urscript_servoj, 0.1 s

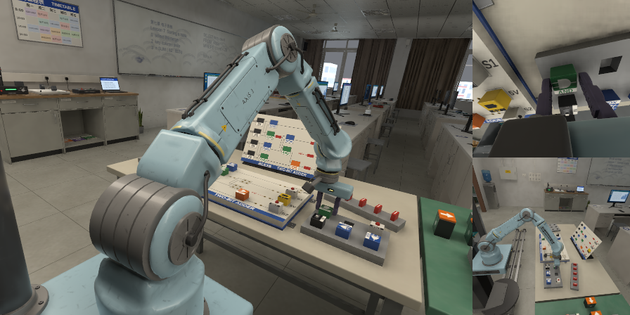R joints -6 49 -25 94 15 50 -44, 608 -93 49, 0 0 -100, -3 -100 0, 39. Torso joints 506. Base. Camera -128 -248 415, 80 52 -31, 56 -83 7
servoj([-0.1118, 0.8615, -0.4383, 1.6440, 0.2695, 0.8718, -0.7662])
rq_move(116)
set_torso([0.506])
set_base([0.000, 0.000, 0.0000])

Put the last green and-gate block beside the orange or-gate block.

servoj([-0.1089, 0.8630, -0.4380, 1.6411, 0.2683, 0.8735, -0.7678])
rq_move(254)
